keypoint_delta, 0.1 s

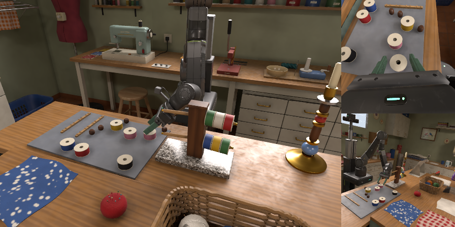R -88 510 819, -70 71 11, 15 0 99, 63. Base. Camera 570, 0 48 88, 100 0 0

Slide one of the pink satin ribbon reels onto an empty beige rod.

R499523499500501502502501502 B500500500
